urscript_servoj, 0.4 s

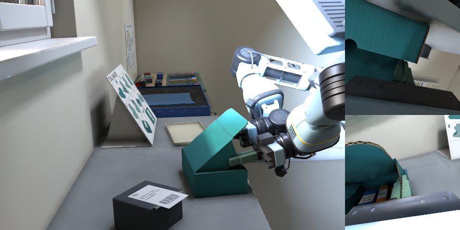R joints 144 17 -122 127 -164 97 126, 563 -61 913, 99 2 -17, 1 -100 -4, 2. L joints 148 24 -128 134 -164 99 132, 551 131 910, 98 8 -18, -9 99 -7, 2. Torso joints 281. Base. Camera 788 1132 1282, -8 -97 -23, -99 9 -4
servoj([2.5158, 0.2969, -2.1271, 2.2210, -2.8665, 1.6869, 2.2028]) # right
rq_move(250) # right
servoj([2.5888, 0.4208, -2.2349, 2.3430, -2.8573, 1.7256, 2.2985]) # left
rq_move(250) # left
set_torso([0.281])
set_base([0.000, 0.000, 0.0000])

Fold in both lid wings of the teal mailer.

servoj([2.5162, 0.3068, -2.1202, 2.2239, -2.8463, 1.6613, 2.1984]) # right
rq_move(255) # right
servoj([2.5870, 0.4229, -2.2315, 2.3471, -2.8587, 1.7298, 2.2948]) # left
rq_move(254) # left
set_base([0.000, 0.000, -0.0001])
